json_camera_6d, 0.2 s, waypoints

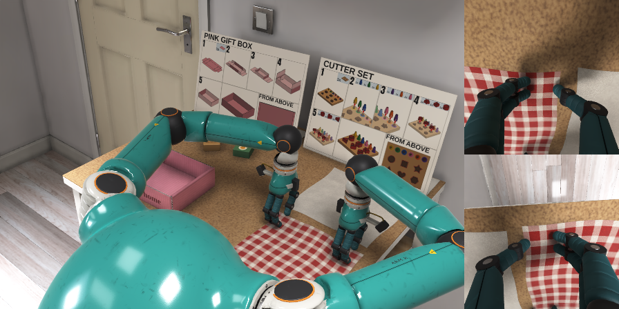R 285 234 1282, 0 85 53, -65 40 -64, 36, tips 0 -27 146, 12 26 146, -12 27 147. L 131 162 1399, -1 85 53, 66 -39 64, 35, tips 0 27 145, 12 -26 147, -12 -26 147. Base. Camera 897, 0 -85 -53
{"right": {"position": [0.285, 0.234, 1.282], "rotation": [0.758, 0.345, -0.554, -0.652, 0.399, -0.644], "gripper": 0.036, "thumb": [0.000, -0.027, 0.146], "index": [0.012, 0.026, 0.146], "middle": [-0.012, 0.027, 0.147]}, "left": {"position": [0.131, 0.162, 1.399], "rotation": [-0.754, -0.353, 0.553, 0.657, -0.394, 0.643], "gripper": 0.035, "thumb": [0.000, 0.027, 0.145], "index": [0.012, -0.026, 0.147], "middle": [-0.012, -0.026, 0.147]}, "base": [0.000, 0.000, 0.000]}

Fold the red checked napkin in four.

{"right": {"position": [0.285, 0.236, 1.283], "rotation": [0.758, 0.345, -0.553, -0.652, 0.399, -0.645], "gripper": 0.036, "thumb": [0.000, -0.027, 0.145], "index": [0.012, 0.025, 0.146], "middle": [-0.012, 0.026, 0.147]}, "left": {"position": [0.131, 0.163, 1.400], "rotation": [-0.754, -0.353, 0.553, 0.657, -0.394, 0.643], "gripper": 0.036, "thumb": [0.000, 0.027, 0.145], "index": [0.012, -0.025, 0.147], "middle": [-0.012, -0.025, 0.147]}, "base": [0.000, 0.000, 0.000]}
